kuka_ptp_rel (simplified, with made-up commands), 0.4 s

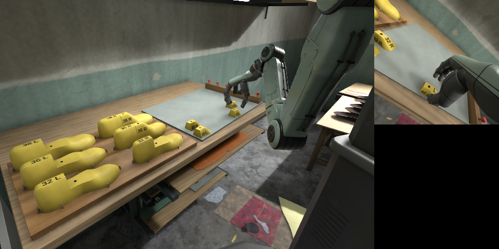R joints 21 8 124 28 -106 -36, 519 -57 76, -2 -1 -100, 87 49 -3, 53, tips 19 20 148, 31 92 150, 8 92 150, -13 49 79. Torso joints 662. Base. Camera -256 448 444, 83 -28 -48, -31 -95 2

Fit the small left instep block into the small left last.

PTP_REL {A1 -0.05, A2 -0.75, A3 -0.56, A4 -0.20, A5 1.19, A6 -0.60}
GRIP(52.9)
